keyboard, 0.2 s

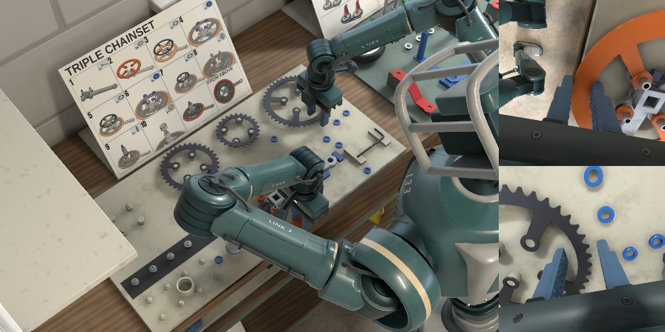R 117 1311 1092, 0 100 0, 64 0 -77, 36. L 63 1308 790, -1 100 0, -64 -1 76, 22. Base. Camera 1347, -3 81 58, 100 4 0

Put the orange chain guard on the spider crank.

L> f5 x22
